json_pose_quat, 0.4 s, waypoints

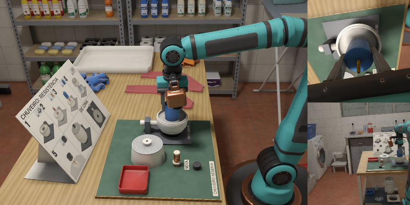R 509 -2 141, 0 0 -100, -100 -2 0, 55. Camera 564 1036 805, 1 -85 -53, -100 1 -3
{"arm": {"position": [0.509, -0.002, 0.141], "rotation": [0.001, -0.716, 0.698, -0.001], "gripper": 0.055}}

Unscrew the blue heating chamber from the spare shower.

{"arm": {"position": [0.508, -0.002, 0.140], "rotation": [0.001, -0.944, 0.331, 0.000], "gripper": 0.045}}
